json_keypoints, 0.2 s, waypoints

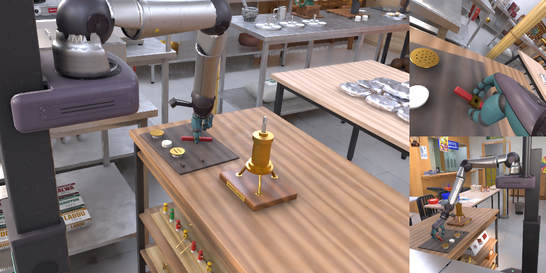R 531 339 24, 0 0 -100, 49 87 0, 33, tips 15 23 124, 23 71 125, 6 71 125, -10 40 65, -21 39 59. Base. Camera -172 -894 750, 46 77 -45, 87 -49 5
{"arm": {"points": [530.6, 339.0, 143.8, 517.4, 315.4, 23.9, 543.7, 361.6, 23.7], "thumb": [15.4, 23.0, 124.2], "index": [23.4, 71.3, 125.2], "middle": [6.2, 70.9, 125.0], "ring": [-10.0, 39.9, 65.4], "little": [-21.0, 39.5, 58.8]}, "base": [0.0, 0.0, 0.000]}

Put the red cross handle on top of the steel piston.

{"arm": {"points": [530.5, 340.0, 143.5, 517.9, 317.5, 23.6, 543.0, 361.5, 23.4], "thumb": [15.2, 26.1, 124.5], "index": [23.4, 67.2, 125.5], "middle": [6.1, 67.9, 125.1], "ring": [-10.0, 40.0, 66.6], "little": [-21.0, 39.5, 58.5]}, "base": [-0.2, -0.2, 0.000]}
